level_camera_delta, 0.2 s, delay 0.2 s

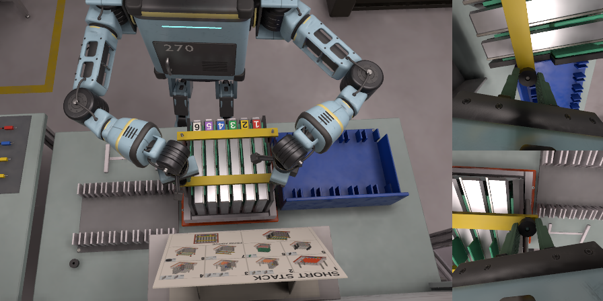R -130 1094 332, 0 100 1, -95 0 -32, 29. L 176 1094 346, 0 100 -1, 34 1 94, 31. Base. Camera 2119, 1 93 37, 100 -1 0

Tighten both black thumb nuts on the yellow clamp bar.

R500500499500603501494 L498500501500596500490 B500500500
